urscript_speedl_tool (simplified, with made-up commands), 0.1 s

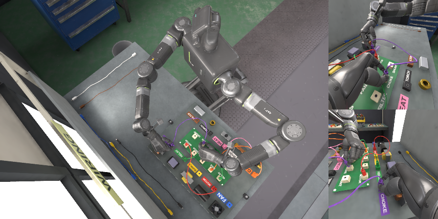R 27 1111 181, 58 80 11, 27 -7 -96, 1, tips 16 36 124, 16 58 126, 7 45 62, -10 43 55, -21 41 50. L 210 1102 186, 0 80 60, 100 4 -5, 1, tips 17 -35 124, 16 -57 125, 6 -45 63, -10 -43 56, -22 -42 51. Base. Camera 1169, -1 94 33, 100 1 0

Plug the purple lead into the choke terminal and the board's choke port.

right: speedl(in_tool([0.010, 0.003, -0.015, 0.00, 0.00, 0.00]), a=5)
right: rq_move(251)
right: set_thumb([-0.001, -0.029, 0.007])
right: set_index([-0.001, 0.030, 0.005])
right: set_middle([0.000, 0.000, 0.000])
right: set_ring([0.000, 0.000, 0.000])
right: set_little([0.005, -0.002, -0.014])
left: speedl(in_tool([0.000, 0.000, -0.004, 0.00, 0.00, 0.00]), a=5)
left: rq_move(254)
left: set_thumb([-0.006, 0.081, 0.021])
left: set_index([-0.014, -0.085, 0.020])
left: set_middle([0.000, 0.015, 0.032])
left: set_ring([0.000, 0.006, 0.032])
left: set_little([0.005, 0.006, 0.031])
set_base([0.000, 0.000, 0.00])
